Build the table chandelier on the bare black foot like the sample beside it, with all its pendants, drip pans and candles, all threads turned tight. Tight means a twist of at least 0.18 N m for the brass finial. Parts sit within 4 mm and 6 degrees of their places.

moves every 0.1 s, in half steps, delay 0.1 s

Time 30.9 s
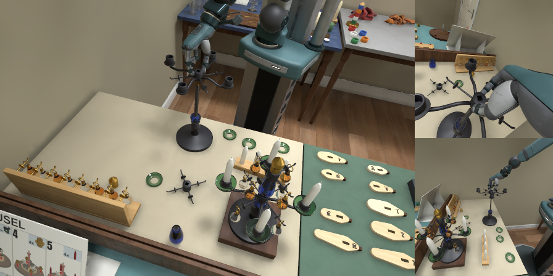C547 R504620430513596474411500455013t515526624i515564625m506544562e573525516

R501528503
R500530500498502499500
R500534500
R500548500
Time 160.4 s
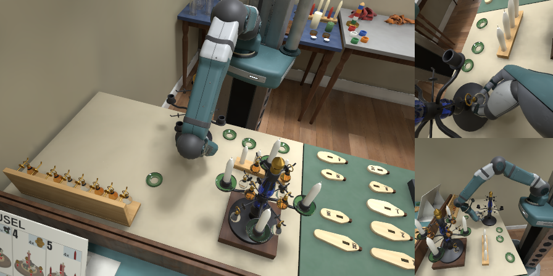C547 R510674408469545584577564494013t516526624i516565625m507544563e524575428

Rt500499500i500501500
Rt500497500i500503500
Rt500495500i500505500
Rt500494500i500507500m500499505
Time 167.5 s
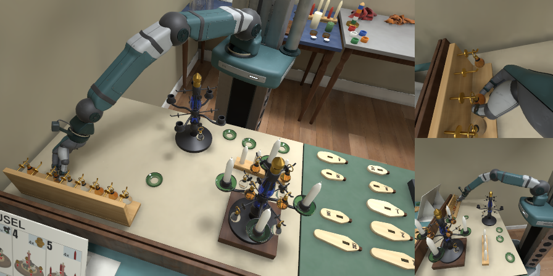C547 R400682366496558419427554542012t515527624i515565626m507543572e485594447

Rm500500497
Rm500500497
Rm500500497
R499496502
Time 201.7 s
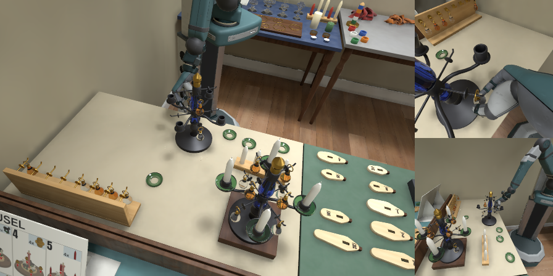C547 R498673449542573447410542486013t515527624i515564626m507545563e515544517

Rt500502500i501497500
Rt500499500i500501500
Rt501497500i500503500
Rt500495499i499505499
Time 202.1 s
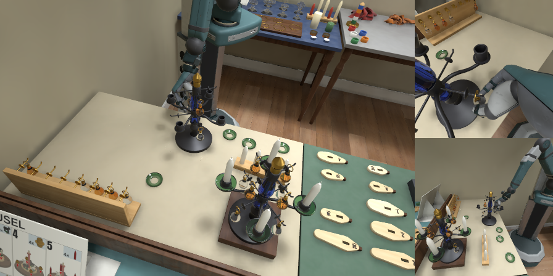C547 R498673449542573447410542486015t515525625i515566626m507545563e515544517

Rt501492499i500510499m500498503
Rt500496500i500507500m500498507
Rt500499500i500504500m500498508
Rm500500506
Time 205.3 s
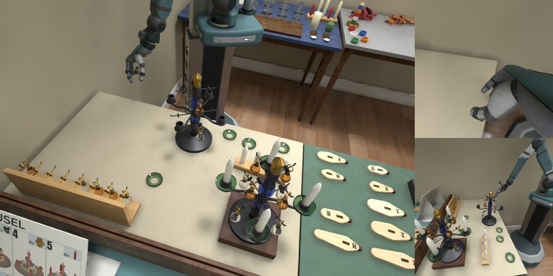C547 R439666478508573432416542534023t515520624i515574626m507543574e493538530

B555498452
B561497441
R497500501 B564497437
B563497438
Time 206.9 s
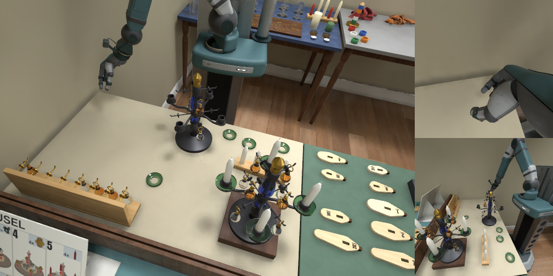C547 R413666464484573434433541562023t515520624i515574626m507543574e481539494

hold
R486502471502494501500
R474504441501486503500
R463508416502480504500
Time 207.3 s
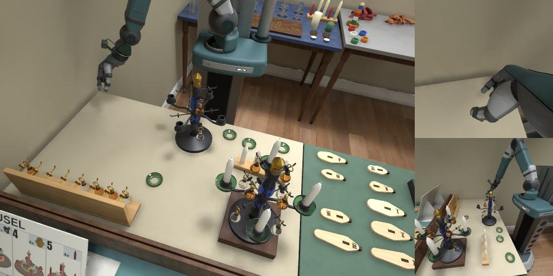C547 R410666459487573433430541559023t515520624i515574626m507543574e479540491

R460506405501478505500
R458506400501478505500
R458506397501480505500
R458508397501480505500
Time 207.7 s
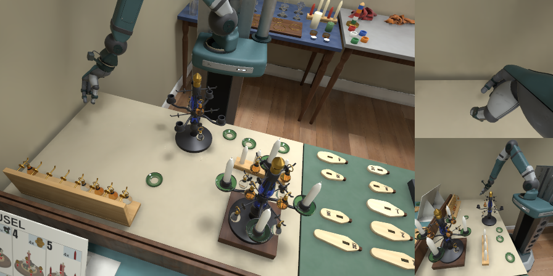C547 R400668436496574433420537547023t515520624i515574626m507543574e474547482

R458508397500482507500
R458506397500482507500
R458506397500482507500
R458508400500484507500
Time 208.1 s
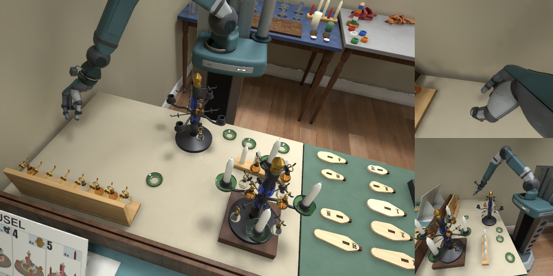C547 R392670417501575434413533537023t515520624i515574626m507543574e469556473

R458508400500484507500
R458506400501486505500
R458506400501486505500
R459508403500486507500
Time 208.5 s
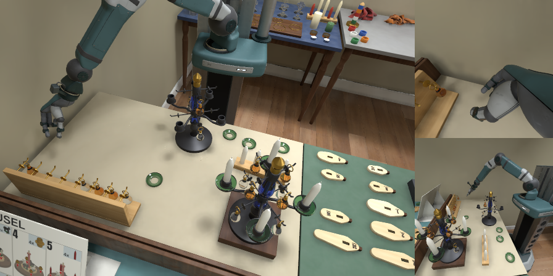C547 R384671396505576435409530527023t515520624i515574626m507543574e465569464

R461508408499488506500
R467504425499490506500
R475502447500494504500
R488500472
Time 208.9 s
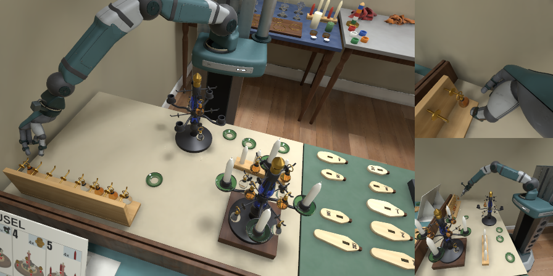C547 R377673381508576436406526520023t515520624i515574626m507543574e462583458

R496500491
R498498499499500502500
hold
R501502498
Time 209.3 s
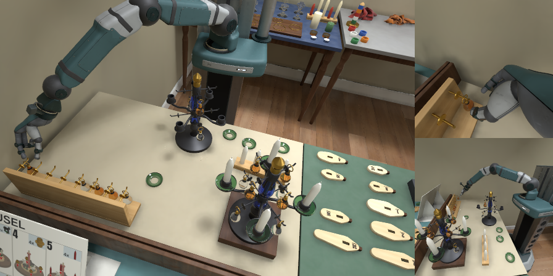C547 R376673379507576436405526520023t515520624i515574626m507543574e462584457

R502512489
R501524478500498500500
R502534469500496500500
R502536469499496502500
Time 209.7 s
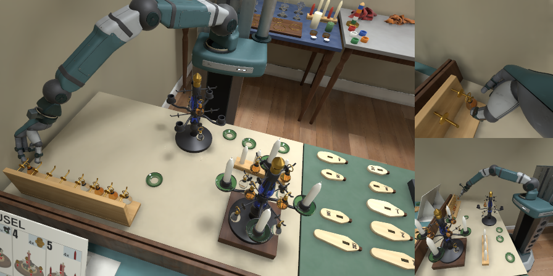C547 R377677375508576436405526518023t515520624i515574626m507543574e462590455

R504528477
R502518485500498500500
hold
R501502498
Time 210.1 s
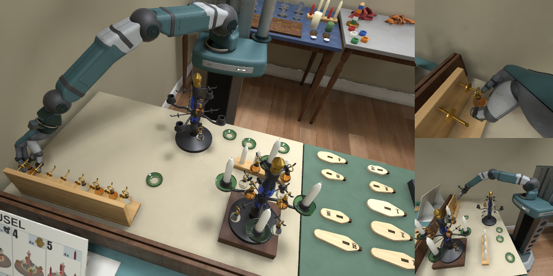C547 R377682372509576436405526517023t515520624i515574626m507543574e461596453

hold
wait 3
R500500500t500504500i500494500
hold
Rt500504500i500494500
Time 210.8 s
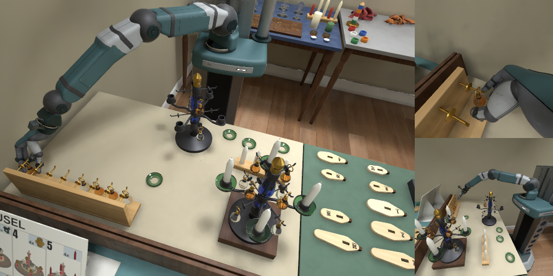C547 R377681372509576436405526517020t515522624i515571626m507543574e462596453

Rt500504500i500493500
Ri500494500
Rt500504500i501493500
Rt500502500i501496499
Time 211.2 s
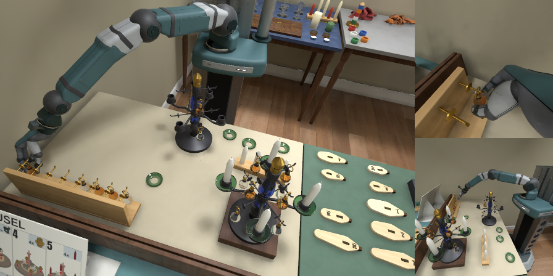C547 R377681372509576436405526517014t515525624i515565626m507543574e462596453

Rt500506499i501493498m500500498
Rt500508498i501492497m500500497
Rm500500497
Rt501510498i501491498m500500497
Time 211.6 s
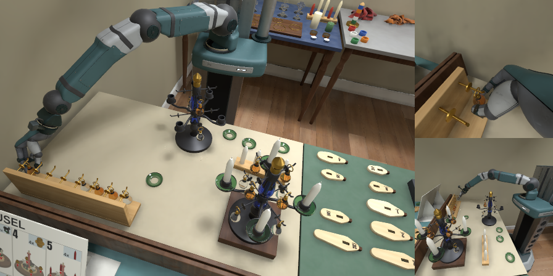C547 R377681372509576436405526517013t515525624i515563625m507544572e462596453

Rm500500497
Rm500500497
hold
Rt500509498m500500497
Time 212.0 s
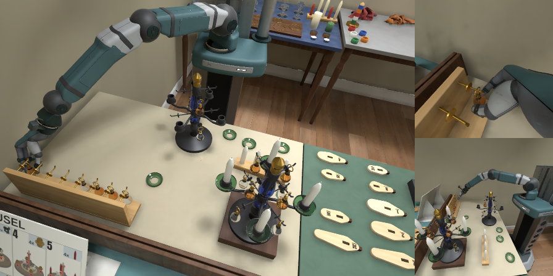C547 R377681372509576436405526517012t515526624i515563626m507544568e462596453

hold
hold
Rm500500497
R501500498
hold
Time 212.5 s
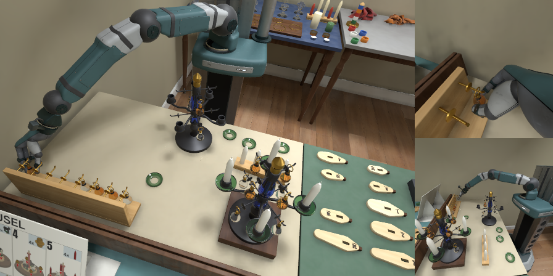C547 R377681372509576436405526517012t515526624i515563626m507544564e462596453

Rt501509498m500501498
hold
R500498500
R501490505
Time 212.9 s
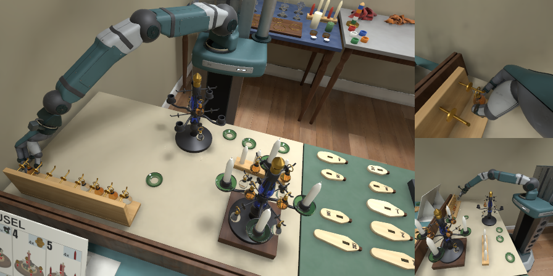C547 R377681371509576436405526517013t515526624i515563626m507545562e462596453

R502482508
R504486516500502500500
R506492522
R507498527500502500500
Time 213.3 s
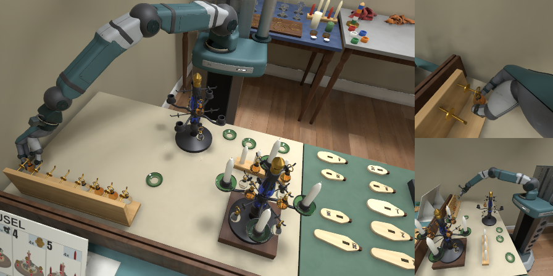C547 R378679374509576436405526518013t515526624i515563626m507545562e462591455

R507498525500502500500
R504500516
hold
hold
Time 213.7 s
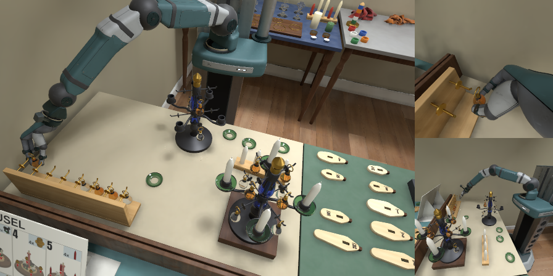C547 R379679378508576436405526519013t515526624i515563626m507545562e462587456

hold
B497500501
B488500504
B475500508
B462499514
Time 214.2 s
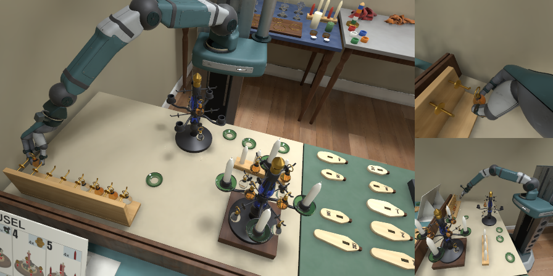C547 R380679380508576436405526518013t515526624i515563626m507545562e463587460

B452499518
B443499520
B437499520
R502498501 B434498522
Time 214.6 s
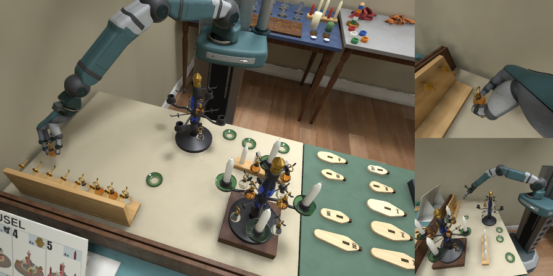C547 R390679394511576436404526514013t515526624i515563626m507545562e470587479

B435498521
B437499518
R497500501 B443499515
B451499515
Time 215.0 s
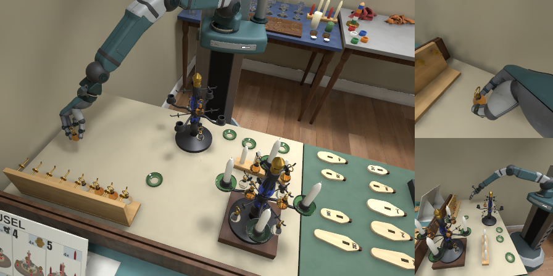C547 R401679413515576437404526508013t515526624i515563626m507545562e476587502

B463499513
B475500507
B488500502
hold
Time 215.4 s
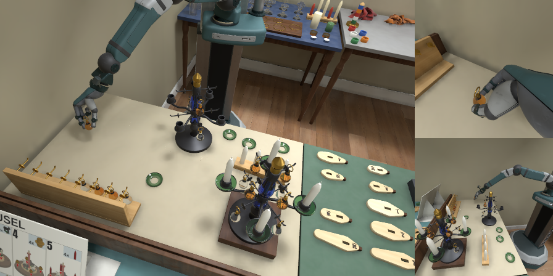C547 R407679423517576437403526505013t515526624i515563626m507545562e478587512

hold
hold
hold
hold
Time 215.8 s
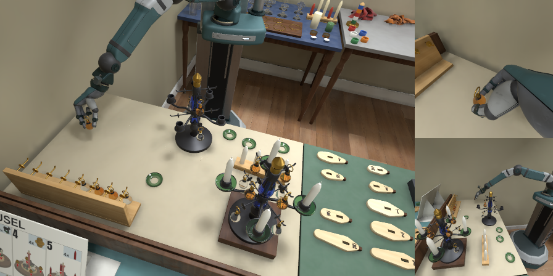C547 R407679423517576437403526505013t515526624i515563626m507545562e478587512

hold
R519488507500498500500
R542476515500496500500
R569462521500494500500
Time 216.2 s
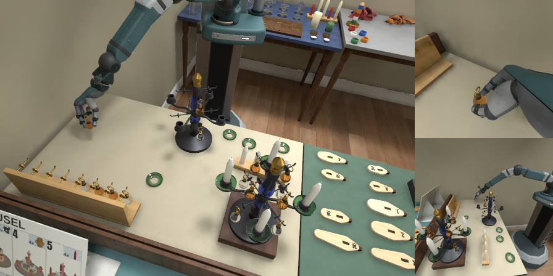C547 R409677424518576438403526504013t515526624i515563626m507545562e480582513

R583456525502492501500
R591450527502490501500
R594448529502490501500
R600448527503490499500
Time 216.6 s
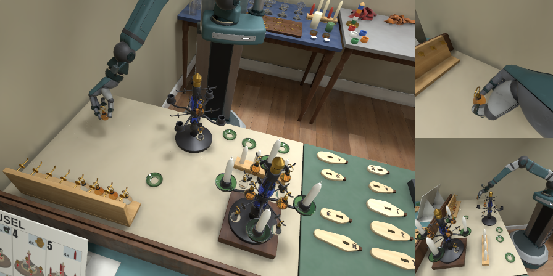C547 R426668429520576439403525499013t515526624i515563626m507545562e488563517

R598450526501490498500
R598452526501490498500
R598452526502490497500
R601450526502490497500
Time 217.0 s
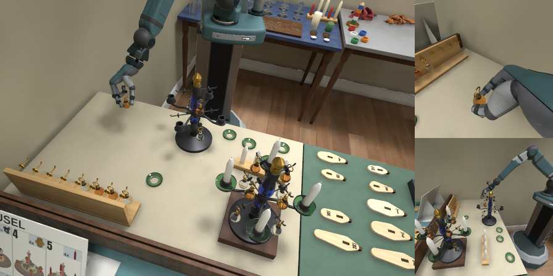C547 R446658436525577441403525492013t515526624i515563626m507545562e499549523

R601452526503490495500
R602456524504490493500
R604460523504490493500
R606468524501488494500
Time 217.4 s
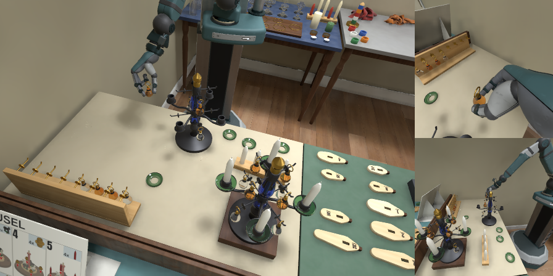C547 R469647442532577444405529485013t515526624i515563626m507545562e511538532

R607474527500488496500
R607484527499486497500
R603490525496484500500
R589496519495486501500
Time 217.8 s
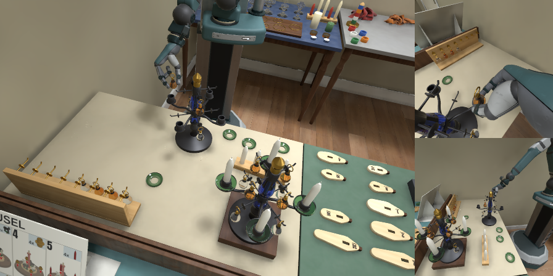C547 R487644447537576446407530477013t515526624i515563626m507545562e520532540

R566500513497488501500
R538502506
R515500502500498500500
hold
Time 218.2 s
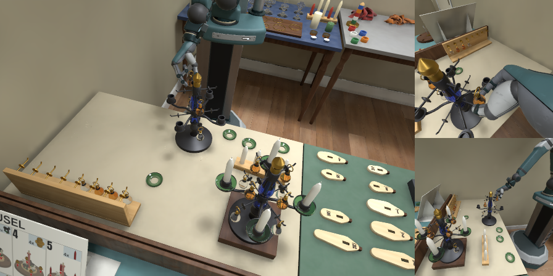C547 R498643450541575447409529471013t515526624i515563626m507545562e523530542

hold
R501500498500500500500
hold
R501500498
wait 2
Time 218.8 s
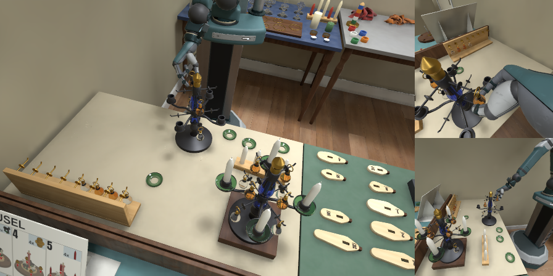C547 R499643450541575447409529470013t515526624i515563626m507545562e523530542

hold
R498500499499498502500
R498500499500496504500
R496500500500494507500
R497500498500494507500
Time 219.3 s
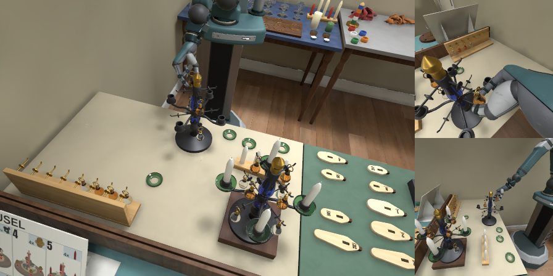C547 R498643450540576448409526468013t515526624i515563626m507545562e523530542

R500502493500494504500
R504504486501494503500
R505506480
R506508478500496500500
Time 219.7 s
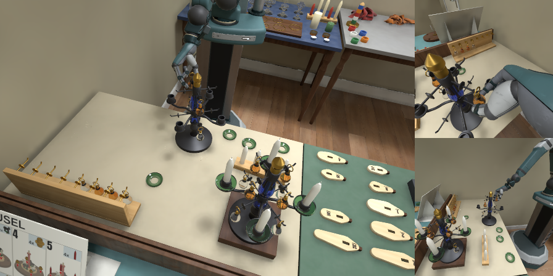C547 R499644447540577450410524464013t515526624i515563626m507545562e523531540

R506510478
R505512480
R503512488500498500500
R502510497
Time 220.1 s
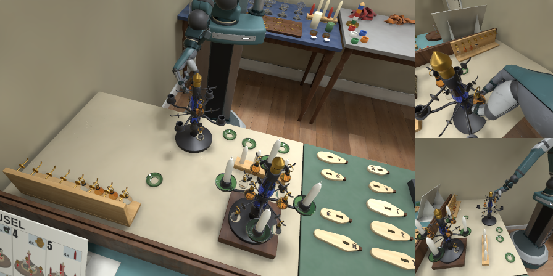C547 R500647443541577451410524463013t515526624i515563626m507545562e522533536

R502506501
hold
hold
Rt500506499i501493498
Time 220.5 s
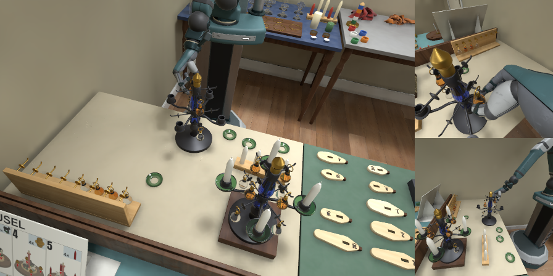C547 R500647443541577451410524463013t516526624i515563626m507545562e522533535

Rt500502500i501498500
Rt500499500i500501500
Rt500497500i500503500
Rt499495500i499505500
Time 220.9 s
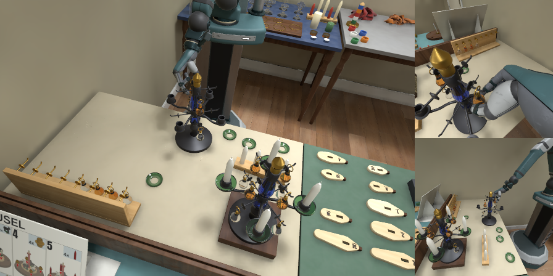C547 R500647443541577451410524463016t516524625i515565626m507545562e522534535

Rt499491499i500511499m500499505
Rt499496500i500508500m500498507
Rt499500500m500498508
Ri500501500m499500506
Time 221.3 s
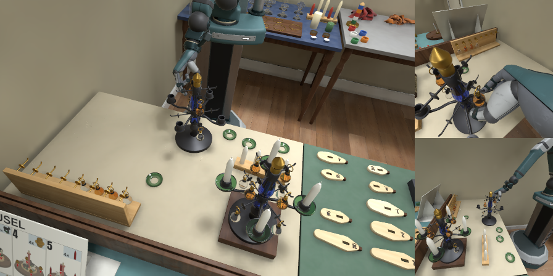C547 R500647443541577451410524463025t515518624i515574626m507543569e522534535

Rt500502500m499501505
hold
Ri500499500
Rm500500501
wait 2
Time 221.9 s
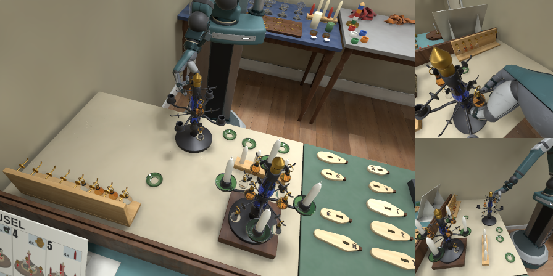C547 R500647443541577451410524463023t515520624i515573626m506543574e522534535

hold
hold
R499500502
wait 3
R487474515500504500500
R477450535502506501500
R498450552510496503500
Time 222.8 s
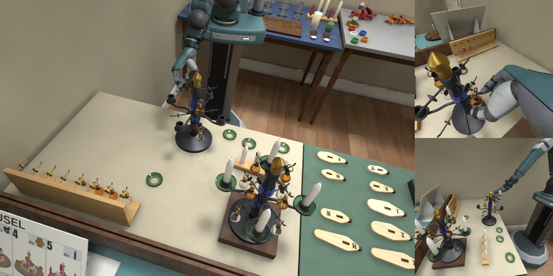C547 R497641448539578451409524465023t515520624i515573626m506543574e523531541

R525466556520484505500
R547476548524474507500
R556480539523468508500
R561482526517466510500
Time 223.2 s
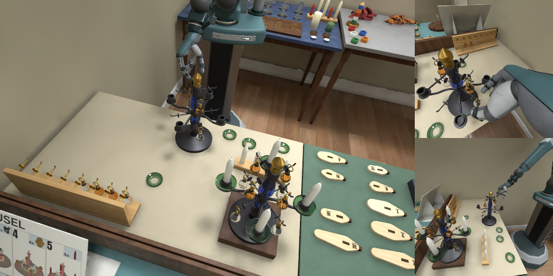C547 R505637458542585469415525454023t515520624i515573626m506543574e528527552

R564480514512464511500
R566478501506462513500
R567478492502462513500
R566478485497464512500
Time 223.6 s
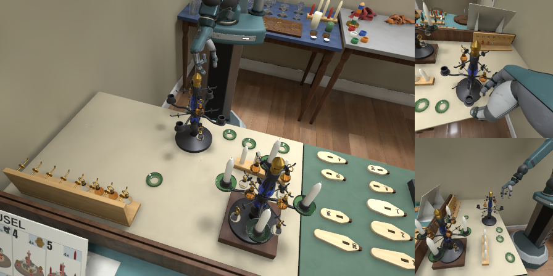C547 R518633460540590484427521435023t515520624i515573626m506543574e531526557

R566476478495464513500
R568476474490464513500
R572478475490464513500
R575482478490464513500
